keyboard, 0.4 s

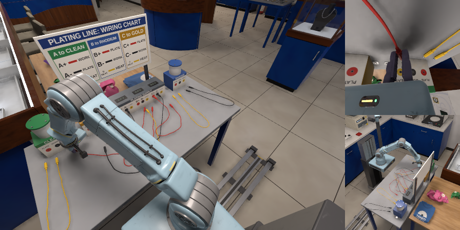R -486 674 401, -25 96 10, -36 0 -93, 10. Base. Camera 714, 0 72 69, 100 0 0

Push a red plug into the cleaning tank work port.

> a18 r7 s13 e16 x10
